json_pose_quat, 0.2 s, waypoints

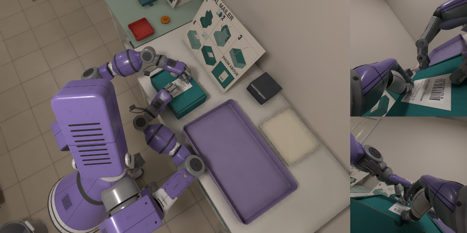R 462 227 119, 73 36 -59, 61 4 79, 37, tips 15 18 124, 21 70 125, 4 70 125, -13 70 121. L 561 237 97, 37 -45 -82, -51 63 -58, 0, tips 14 -47 122, 22 -53 126, 3 -50 126, -12 -47 122. Base. Camera 251 -163 1004, 17 28 -95, 86 -52 0
{"right": {"position": [0.462, 0.227, 0.119], "rotation": [0.192, 0.555, 0.696, 0.413], "gripper": 0.037, "thumb": [0.015, 0.018, 0.124], "index": [0.021, 0.070, 0.125], "middle": [0.004, 0.070, 0.125], "ring": [-0.013, 0.070, 0.121]}, "left": {"position": [0.561, 0.237, 0.097], "rotation": [0.103, -0.319, 0.898, -0.285], "gripper": 0.000, "thumb": [0.014, -0.047, 0.122], "index": [0.022, -0.053, 0.126], "middle": [0.003, -0.050, 0.126], "ring": [-0.012, -0.047, 0.122]}, "base": [0.000, 0.000, 0.000]}

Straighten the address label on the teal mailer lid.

{"right": {"position": [0.460, 0.225, 0.121], "gripper": 0.031, "thumb": [0.015, 0.024, 0.124]}, "left": {"position": [0.561, 0.238, 0.094], "rotation": [0.101, -0.319, 0.899, -0.283], "thumb": [0.015, -0.048, 0.122], "index": [0.021, -0.044, 0.123], "middle": [0.004, -0.047, 0.124]}}
